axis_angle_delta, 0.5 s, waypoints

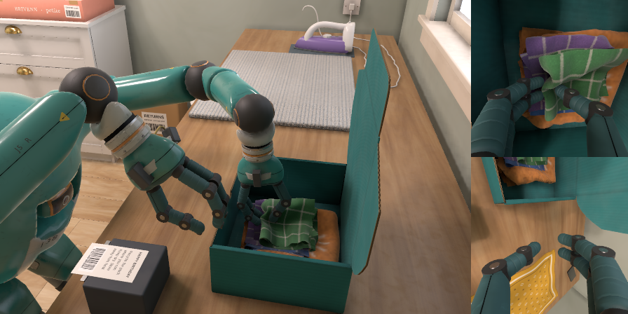R 576 -201 991, 64 1 -77, 77 2 64, 24, tips 0 -21 145, 12 20 147, -12 20 147. L 629 24 824, 12 0 -99, 99 4 12, 16, tips 0 17 145, 12 -16 146, -12 -16 147. Base. Camera 726 -640 1382, -20 83 -53, 97 23 0

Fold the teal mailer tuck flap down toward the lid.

right gripper: 2.5; thumb: 0.0 0.0 0.0; index: 0.0 0.0 0.0; middle: 0.0 0.0 0.0
left position: -1.6 -0.1 1.5; rotation: -0.05 1.00 -0.04 11.1; gripper: 1.5; thumb: 0.0 0.0 0.0; index: 0.0 0.0 0.0; middle: 0.0 0.0 0.0
base: 0.0 0.0 0.0
